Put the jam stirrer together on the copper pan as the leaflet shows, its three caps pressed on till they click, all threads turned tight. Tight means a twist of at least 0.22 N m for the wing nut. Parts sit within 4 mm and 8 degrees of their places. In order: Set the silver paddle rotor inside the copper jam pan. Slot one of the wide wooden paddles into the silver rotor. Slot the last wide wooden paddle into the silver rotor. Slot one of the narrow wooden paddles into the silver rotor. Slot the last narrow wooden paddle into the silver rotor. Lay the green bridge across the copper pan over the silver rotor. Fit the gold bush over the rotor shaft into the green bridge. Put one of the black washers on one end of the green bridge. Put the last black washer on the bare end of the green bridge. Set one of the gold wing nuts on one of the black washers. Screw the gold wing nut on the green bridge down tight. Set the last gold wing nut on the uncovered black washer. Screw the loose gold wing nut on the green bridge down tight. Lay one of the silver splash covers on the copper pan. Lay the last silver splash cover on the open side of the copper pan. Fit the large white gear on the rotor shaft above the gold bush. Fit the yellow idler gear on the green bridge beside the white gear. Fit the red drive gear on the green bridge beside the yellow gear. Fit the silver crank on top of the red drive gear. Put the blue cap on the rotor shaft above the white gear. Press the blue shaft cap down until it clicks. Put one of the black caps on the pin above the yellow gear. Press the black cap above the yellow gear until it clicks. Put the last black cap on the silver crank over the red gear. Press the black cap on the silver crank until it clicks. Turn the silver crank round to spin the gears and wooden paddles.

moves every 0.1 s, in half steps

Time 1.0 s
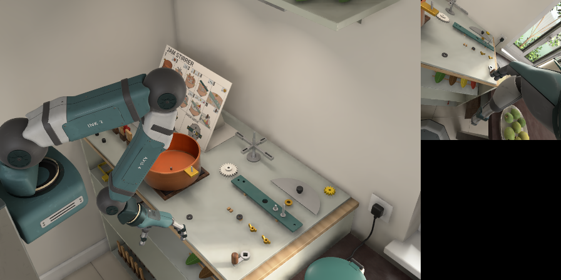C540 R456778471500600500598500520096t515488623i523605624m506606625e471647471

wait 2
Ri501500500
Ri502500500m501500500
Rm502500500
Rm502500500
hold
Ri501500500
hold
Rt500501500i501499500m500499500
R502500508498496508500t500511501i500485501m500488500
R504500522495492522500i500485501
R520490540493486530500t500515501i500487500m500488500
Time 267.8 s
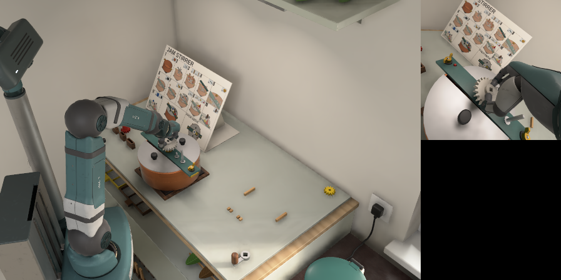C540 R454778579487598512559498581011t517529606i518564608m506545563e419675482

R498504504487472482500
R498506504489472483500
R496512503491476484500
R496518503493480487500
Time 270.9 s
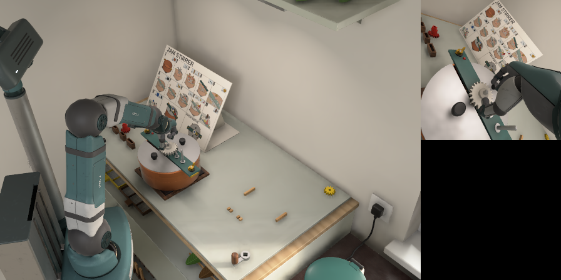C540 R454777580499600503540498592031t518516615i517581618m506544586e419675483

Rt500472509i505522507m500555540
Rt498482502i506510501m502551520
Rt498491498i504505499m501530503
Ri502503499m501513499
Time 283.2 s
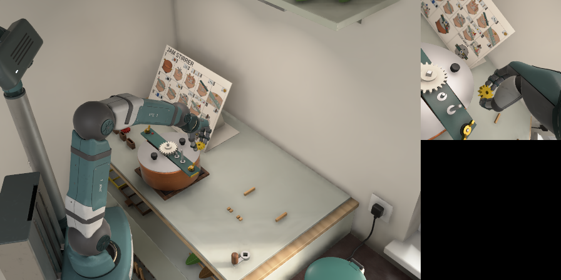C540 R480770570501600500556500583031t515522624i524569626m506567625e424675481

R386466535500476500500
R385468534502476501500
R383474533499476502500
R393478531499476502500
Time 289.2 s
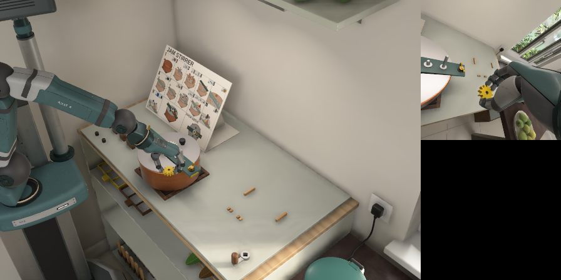C540 R459763532501600500600499500031t515522624i524569626m506566625e350673528

B500501555
B500501562
B500501569
B499501574
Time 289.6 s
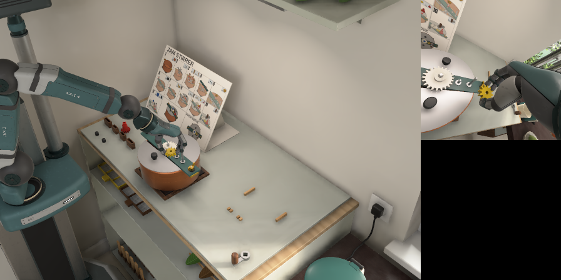C540 R459763556500600500598500518031t515522624i524569626m506566625e352673532

B499501579
R499500502 B499501582
R499500502500500500500 B500501585
B500501587
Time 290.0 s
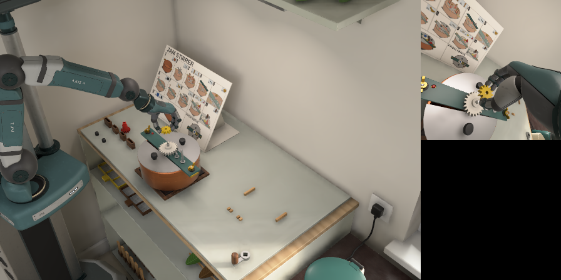C540 R452763587500600500591500541031t515522624i524569626m506566625e354673538

B500501588
B499501588
B499501587
B499501586
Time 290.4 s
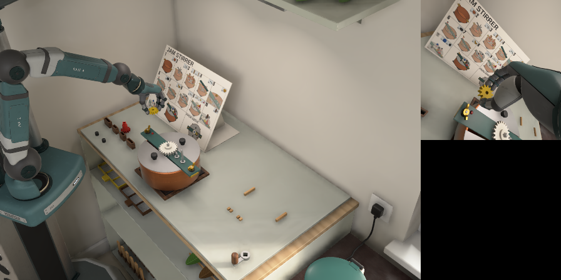C540 R437763616500600500578500562031t515522624i524569626m506566625e354673545

B499501584
B499501580
B499501576
B499501571
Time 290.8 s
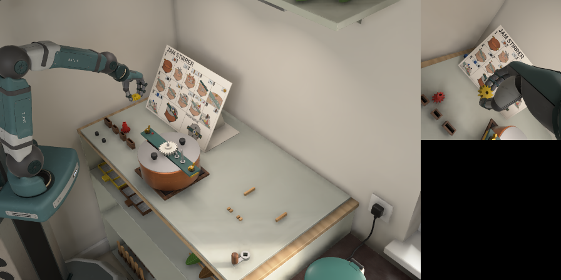C540 R417763639500600500562500578031t515522624i524569626m506566625e352673551

B499501565
R501500498t502512498m500498500 B499501558
B499501552
B499501544
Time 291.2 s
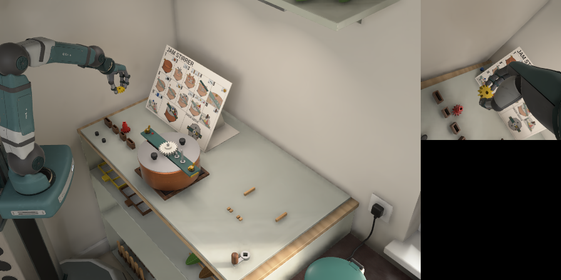C540 R400763652500600500549500587031t515522624i524569626m506567626e350673555

B499501536
B499501528
B499501520
R501498498 B500501511
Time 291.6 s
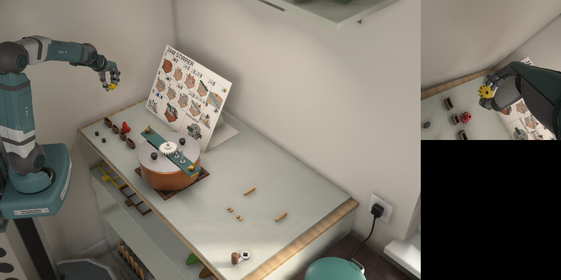C540 R391763657500600500542500591031t515522624i524570626m506567626e349673557

hold
R503500499
hold
hold
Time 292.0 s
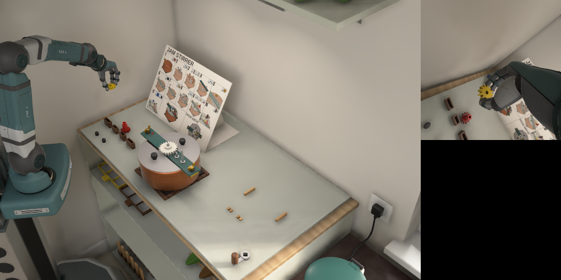C540 R392763657500600500542500591031t515522624i524570626m506567626e349673557

hold
R528502465500510500500 B500500500
R557506431500520500500
R572508411500524500500
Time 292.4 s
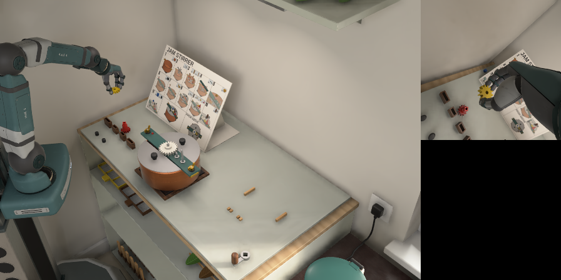C540 R399763649500600501550499587031t515522624i524570626m506567626e348672554

R573508410500524500500
R573510410498526499500
R576510409498528499500
R577508407500528500500
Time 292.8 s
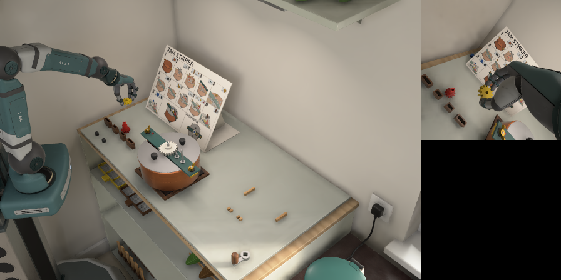C540 R413765631500600501565500576031t515522624i524570626m506567626e347671548

R577508407498528499500
R577508407498528499500
R577508405498530499500
R577508405498530499500
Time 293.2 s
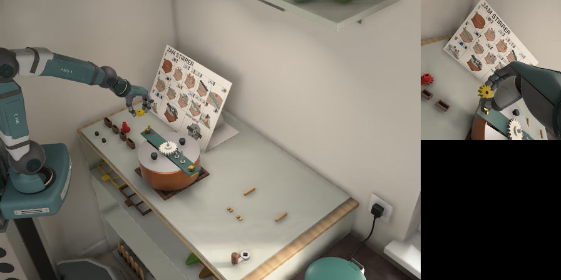C540 R427767614500600501579500561031t515522624i524570626m506567626e346671546

R577508405498530499500
R577508405498528499500
R576510404498528499500
R576508404498528499500
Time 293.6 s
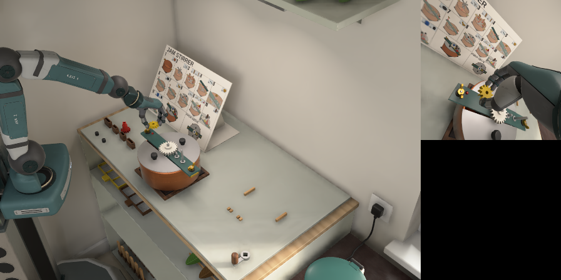C540 R442769596500600500590500544031t515522624i524570626m506567626e349671546

R576508404498528499500
R576508404499528497500
R574512403498526499500
R575514406498524499500
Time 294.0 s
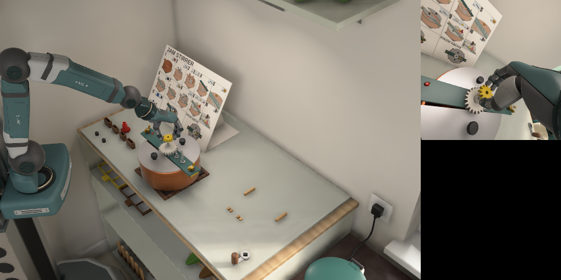C540 R456771578500600500596500527031t515522624i524570626m506567626e356672546

R569518412498522499500
R545512440498514499500
R519504469
R503500490499502497500
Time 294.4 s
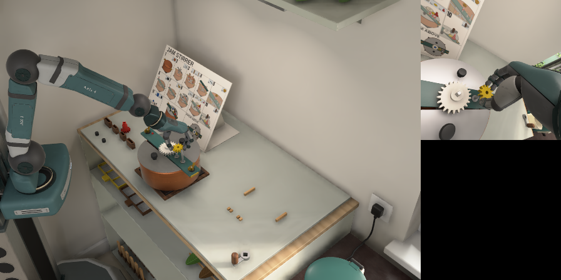C540 R464772569500600500598500519031t515522624i524570626m506567626e362674546

Rm501496499
hold
hold
hold
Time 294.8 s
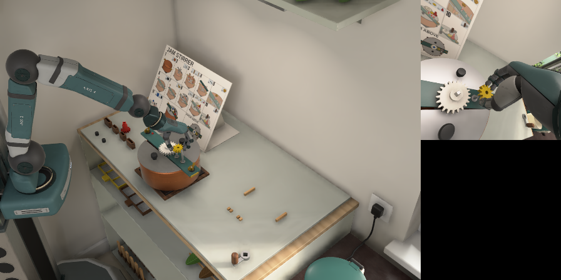C540 R464773569501600500598499519031t516522624i524569626m507567626e362674546

R493508505496494500500t501508498i499493498m500499499
R486518509494490499500
R487522507496492500500
R494518503498496499500
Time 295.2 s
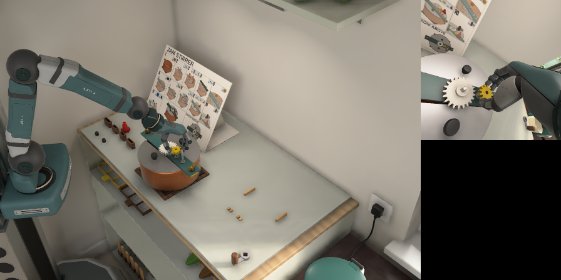C540 R462776570501600497597500523032t516521624i525569625m506567625e362674546

R499516502
R500516500
R500514500
R500514500
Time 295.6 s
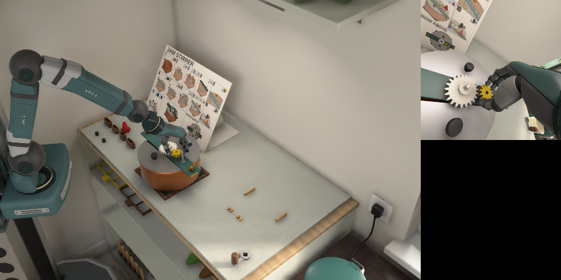C540 R462779570501600497597499524032t516521624i525569625m506567625e364674547

R500514500
R500512500
R500508500
hold
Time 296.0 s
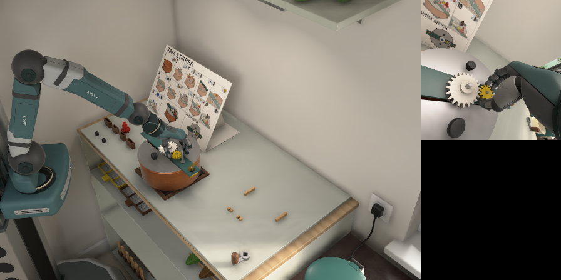C540 R462781570501600497597499524032t516521624i525569625m506567625e366675547

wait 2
Rt501504500i499497500m500499500
Rt500501500i500499500m500499500
Rt500498500i500502500m500502500
Rt500496500i500504500m500505500
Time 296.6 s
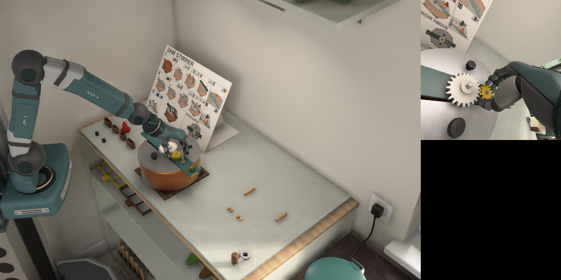C540 R462781570501600497597499524034t515520624i525570626m506567626e366675547

Rt500492500i500509500m500512500
Rt500492500i499508500m500511500
Rt500497500m500507500
Ri499501500
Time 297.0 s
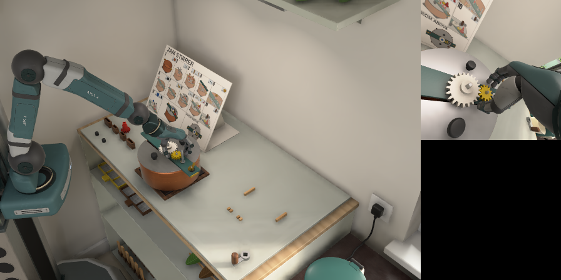C540 R462781570501600497597499524051t515513624i524579626m506579626e366675547

R489488512500498500500t500502500
R471466537500492500500
R451460562500484500500
R437474580500478500500
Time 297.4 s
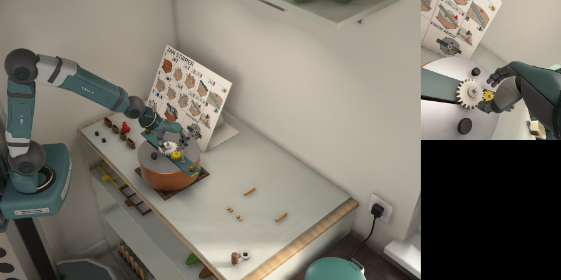C540 R458777574502600497596499528049t515515624i524578626m506579626e360673547

R433492589501476503500
R430498594501476503500
R427500595502474501500
R426500597502474501500
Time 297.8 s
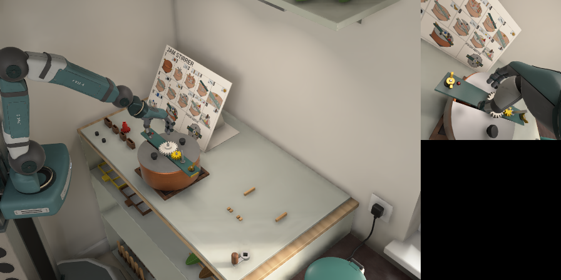C540 R445775591501600498590500544049t515515624i524578626m506579626e353672547

R427506595502474501500
R427516595502472501500
R427528595502472501500
R430538594501474503500
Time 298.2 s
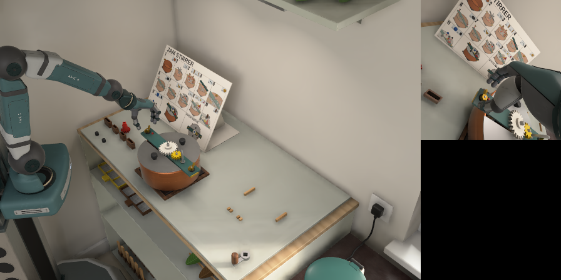C540 R429778611502600499578499562049t515515624i524578626m506579626e351672549

R432544590501476503500
R430548590501476503500
R428548589502474501500
R428548589502474501500
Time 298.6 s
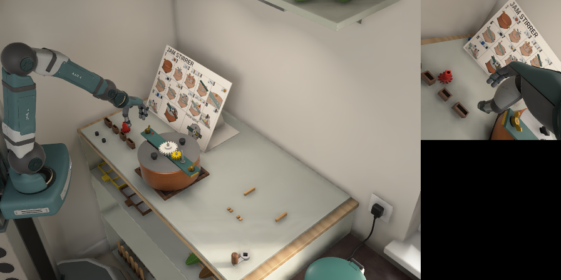C540 R416787628501600499566500575049t515515624i524578626m506579626e356674558

R431548588502476501500
R431548588502478501500
R445538570502482501500
R466520539
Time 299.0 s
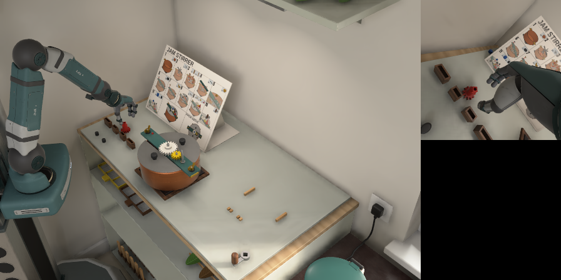C540 R404796644500600499554501584049t515515624i524578626m506579626e359677569

R486506513502498501500
hold
hold
hold
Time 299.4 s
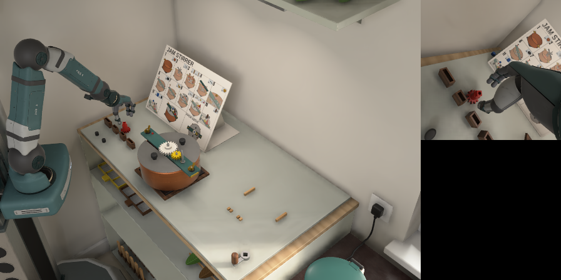C540 R402796646500600500553500585049t515515624i524578626m506579626e359678570

R493526505500498500500t500505500i500496500m500495500
R486552509500496500500t500510499i500494499m500495499
R489562508t500504500i500496500m500496500
R495550504t500512498i500493499m500494498
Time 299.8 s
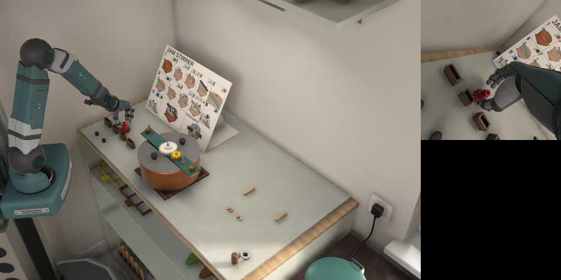C540 R400804647500600500551500586038t515521624i524574625m506575625e362681576

R498528499t500498500i500501500m500499500
Ri500501500
Rm500502501
Rt500497501
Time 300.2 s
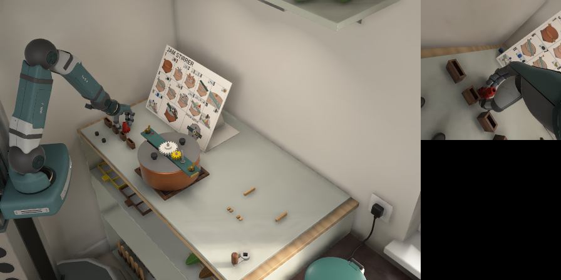C540 R400808647500600500551500586038t515521624i524574625m506573625e363682579

hold
hold
Rt500506500i500495500m500495500
hold
Rt500506500m500495500
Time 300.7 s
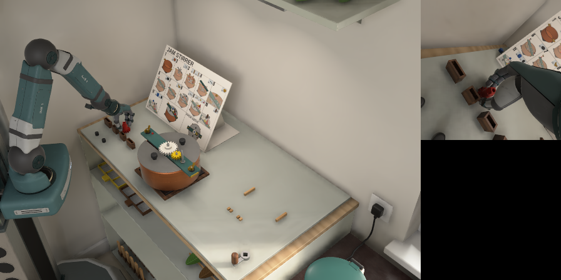C540 R400808647500600500551500586031t515524624i524570625m506570625e363682579

Rt500505500i500495500m500495500
Rt500504500i500495500m500495500
Rt500504500m500495500
Rt500505500i500495500m500495500
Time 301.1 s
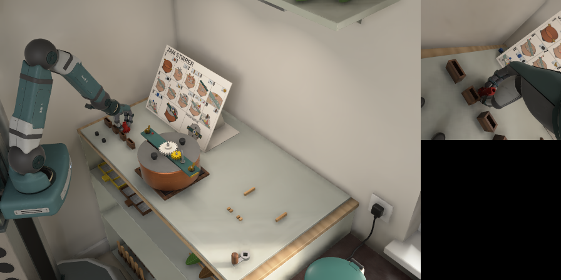C540 R400808647500600500551500586021t516528625i524565625m506564625e363682579

Ri500495500m500495500
Rt500505500i500495500m500495500
Rt499499500i500495500m500500499
Ri500497500m500501499
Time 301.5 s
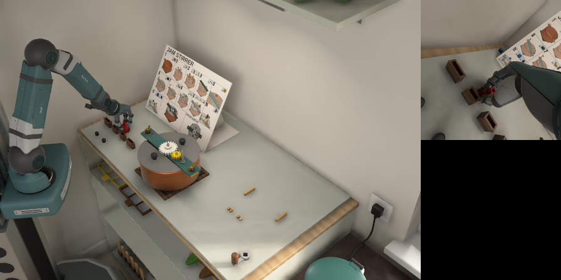C540 R400808647500600500551500586017t515529625i524560626m506562626e363682578

Rt500508498i500498499m500496498
Rt501515496i499496498m500493498
Rt502513497i499498499m500494499
R510480490500504500500t501512497i499496499m500494498
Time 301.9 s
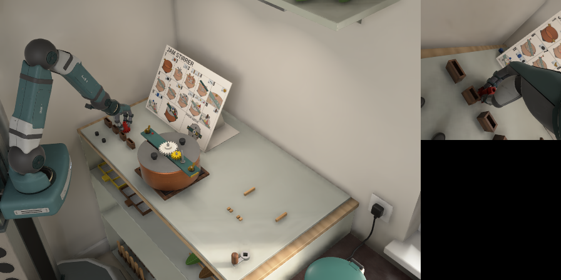C540 R400808647500600500551500586014t515531625i524559625m507562625e363682579

R526446473500508500500m499493498
R540420454500514500500i499495498m499493497
R553418438500518500500
R562424431500522500500t501513496i499495498m500492497
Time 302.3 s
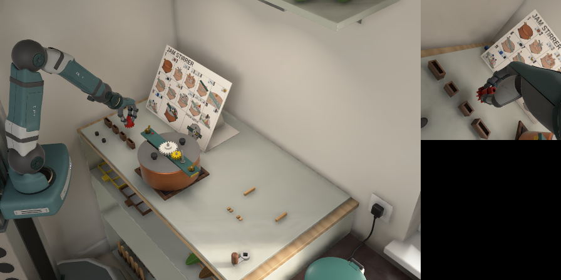C540 R409793638500600500560500580013t516532625i524559625m506561625e359676566

R564428430500522500500t501515495i499494498m500492497
R565426428500522500500t501516495
R566426426498524499500m500491496
R569430426498524499500i499493498
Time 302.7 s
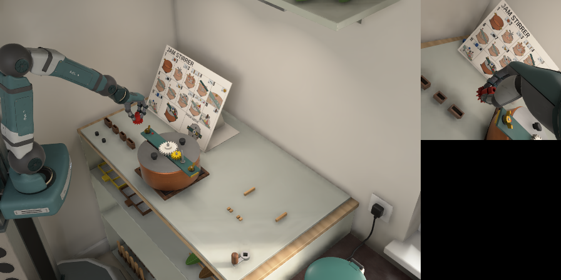C540 R421778624500600501573500569013t516532624i524559625m506561625e353673553

R570434424498524499500t500515495
R573446419498526499500
R578464412500528500500
R583478408499530502500
